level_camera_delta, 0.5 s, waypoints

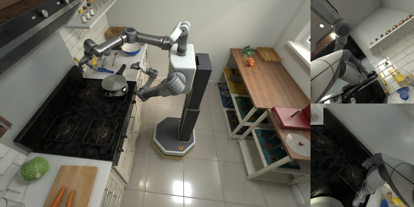R -565 740 971, 11 99 2, -99 11 -12, 104, tips 9 -10 133, 25 112 135, 6 113 135, -11 113 131. L -247 871 1209, -96 26 14, 26 97 -3, 0, tips 18 -44 134, 25 -55 136, 7 -54 135, -12 -55 131. Base. Camera 1935, -1 77 64, 100 1 0

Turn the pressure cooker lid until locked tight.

R600500672500525507500t499500500i500500500m500500500r500500500 L500501501500500500500t500498499i499503499m500501500
